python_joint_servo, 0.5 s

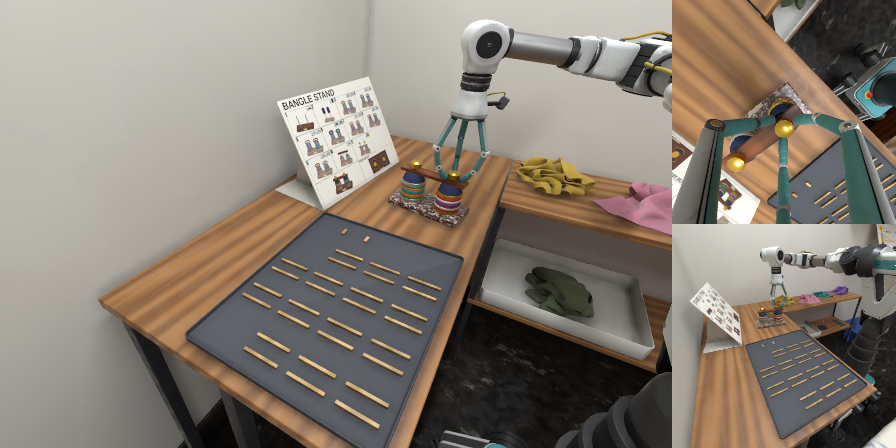R joints 50 88 -37 113 -90 96 101, 409 -414 121, 0 0 -100, -23 97 0, 33, tips 0 -22 199, 20 13 199, -21 11 199. Torso joints 257. Camera 270 389 485, 42 -71 -56, -85 -52 1
arm.servo_j([0.867, 1.528, -0.640, 1.969, -1.565, 1.683, 1.763])
arm.gripper.move(0.033)
arm.move_thumb(0.000, -0.022, 0.199)
arm.move_index(0.020, 0.013, 0.199)
arm.move_middle(-0.021, 0.011, 0.199)
torso.move(0.257)

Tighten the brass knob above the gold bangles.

arm.servo_j([0.857, 1.518, -0.627, 1.967, -1.570, 1.691, 0.398])
arm.gripper.move(0.036)
arm.move_thumb(0.000, -0.024, 0.200)
arm.move_index(0.021, 0.012, 0.199)
arm.move_middle(-0.021, 0.012, 0.199)
